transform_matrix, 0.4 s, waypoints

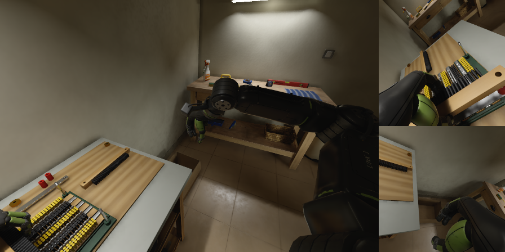R 467 -284 262, -1 0 -100, 100 0 -1, 30, tips 15 24 124, 24 69 125, 6 69 125, -10 40 66, -21 39 59. L 460 282 133, 0 0 -100, -59 81 0, 46, tips 15 -16 124, 24 -77 125, 6 -78 125, -10 -42 56, -22 -42 51. Base. Camera 100 -44 590, 73 -42 -54, -50 -87 0
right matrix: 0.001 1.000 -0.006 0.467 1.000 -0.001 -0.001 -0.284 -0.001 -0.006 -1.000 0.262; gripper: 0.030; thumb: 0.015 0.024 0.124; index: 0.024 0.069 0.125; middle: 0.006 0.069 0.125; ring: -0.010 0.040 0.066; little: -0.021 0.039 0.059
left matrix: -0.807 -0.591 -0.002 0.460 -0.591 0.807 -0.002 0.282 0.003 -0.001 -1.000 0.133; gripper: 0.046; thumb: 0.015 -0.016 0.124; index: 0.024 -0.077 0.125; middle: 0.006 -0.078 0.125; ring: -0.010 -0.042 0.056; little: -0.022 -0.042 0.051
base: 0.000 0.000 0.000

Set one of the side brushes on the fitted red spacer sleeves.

right thumb: 0.015 0.025 0.124
left matrix: -0.807 -0.591 -0.002 0.459 -0.591 0.807 -0.002 0.283 0.003 -0.001 -1.000 0.130; gripper: 0.032; thumb: 0.017 -0.039 0.119; index: 0.022 -0.066 0.123; middle: 0.006 -0.066 0.122; ring: -0.010 -0.042 0.057
